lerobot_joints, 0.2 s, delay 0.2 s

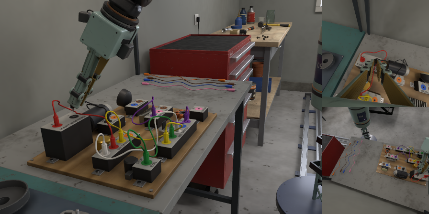R joints -20 59 76 -53 31 92, 1085 239 155, 50 -25 -83, -47 -88 -2, 11. Torso joints 260. Base. Camera 1008 1030 397, -17 -92 -34, -98 20 -5
{"j1.pos": -20.1, "j2.pos": 58.8, "j3.pos": 76.4, "j4.pos": -53.0, "j5.pos": 30.7, "j6.pos": 91.5, "grip.pos": 6, "t1.pos": 259.9, "forward.pos": 0.0, "left.pos": 0.0, "turn_left.pos": 0.0}

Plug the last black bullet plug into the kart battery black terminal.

{"j1.pos": -19.8, "j2.pos": 59.2, "j3.pos": 77.9, "j4.pos": -56.6, "j5.pos": 28.0, "j6.pos": 96.2, "grip.pos": 0, "t1.pos": 259.9, "forward.pos": 0.1, "left.pos": 0.1, "turn_left.pos": 0.0}
